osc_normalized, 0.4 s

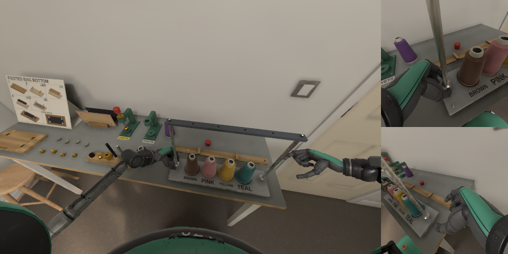R 369 -390 119, -14 72 -68, 98 20 1, 43, tips 15 7 124, 15 87 125, 6 43 74, -10 40 66, -21 39 60. L 391 98 41, -11 -49 -87, -98 22 0, 15, tips 15 -27 125, 15 -69 125, 6 -43 74, -10 -40 66, -22 -39 60. Base. Head 4 44. Camera 89 6 595, 71 5 -71, 7 -100 0

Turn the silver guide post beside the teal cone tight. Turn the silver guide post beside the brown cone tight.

[0.000, 0.000, 0.000, 0.000, 0.000, 0.000, 0.10, 0.000, 0.000, 0.000, 0.000, 0.000, 0.000, 0.000, 0.000, 0.000, 0.000, 0.000, 0.000, 0.000, 0.000, 0.000, 0.000, 0.000, 0.000, 0.000, 0.000, 0.000, 0.87, 0.004, -0.047, -0.014, 0.007, 0.047, -0.008, 0.000, 0.000, 0.000, 0.000, 0.000, 0.000, 0.000, 0.000, 0.000, 0.000, 0.000, 0.000, 0.000, 0.000]
